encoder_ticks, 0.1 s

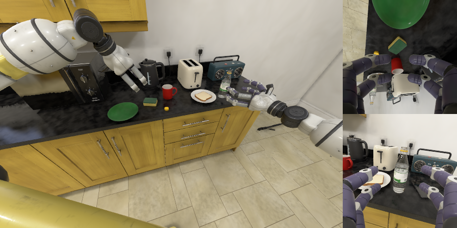R joints 70 56 -78 96 142 3 19, 970 -277 1035, 79 61 -4, 61 -78 13, 125, tips 29 -75 235, 29 75 235, -29 75 235, -29 -75 235. L joints 97 56 -74 107 -94 84 100, 776 360 1112, 46 -19 -87, 63 76 16, 45, tips 29 36 211, 29 -35 211, -29 -35 211, -29 35 211. Torso joints 576. Camera 153 17 1449, 74 15 -66, 20 -98 0
2839,2680,1161,3145,3659,2080,2263,125,29,-75,235,29,75,235,-29,75,235,-29,-75,235,3153,2686,1205,3268,977,3000,3186,45,29,36,211,29,-35,211,-29,-35,211,-29,35,211,576

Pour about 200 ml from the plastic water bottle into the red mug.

2823,2650,1153,3140,3671,2161,2281,125,29,-75,234,29,75,234,-29,75,234,-29,-75,234,3184,2620,1188,3195,1022,3106,3217,45,29,36,210,29,-36,211,-29,-36,211,-29,36,210,576
